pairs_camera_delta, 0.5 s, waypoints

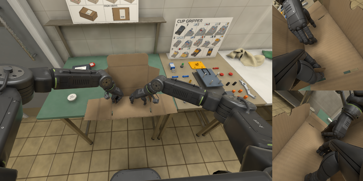R 14 74 684, -1 63 77, -99 -12 9, 62, tips 15 1 104, 17 76 105, 4 76 105, -10 77 102, -23 77 91. L -124 67 685, -32 69 65, -86 7 -51, 0, tips 13 -30 104, 17 -41 105, 4 -42 104, -10 -41 102, -22 -39 92. Base. Camera 1438, 0 -64 -77

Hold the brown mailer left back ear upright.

R: position x=+1 y=+5 z=+8 rotation rx=-0.6 ry=+0.2 rz=-0.3 grip=-3 thumb thumb_x=-6 thumb_y=+3 thumb_z=+1 index index_x=+0 index_y=+0 index_z=+0 middle middle_x=+1 middle_y=+0 middle_z=+2 ring ring_x=+0 ring_y=+0 ring_z=+0 little little_x=-1 little_y=+2 little_z=-1 | L: position x=-5 y=+9 z=+11 rotation rx=+1.0 ry=-1.7 rz=+0.8 thumb thumb_x=+1 thumb_y=-17 thumb_z=-5 index index_x=-1 index_y=+7 index_z=-3 middle middle_x=+0 middle_y=+1 middle_z=+0 ring ring_x=+0 ring_y=+0 ring_z=+0 little little_x=-1 little_y=+0 little_z=+0 | base forward=+0 left=+0 turn_left=+0.0
